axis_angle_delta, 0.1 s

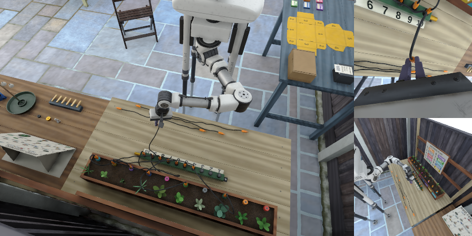R 669 -161 177, 9 -22 -97, 48 -85 24, 11. Base. Camera 1146 114 1151, -48 -16 -86, -29 96 -2

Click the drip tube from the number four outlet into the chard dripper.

position: 1.9 3.3 1.1; rotation: 0.48 -0.73 -0.48 9.4; gripper: 0.0
base: 0.0 0.0 0.0
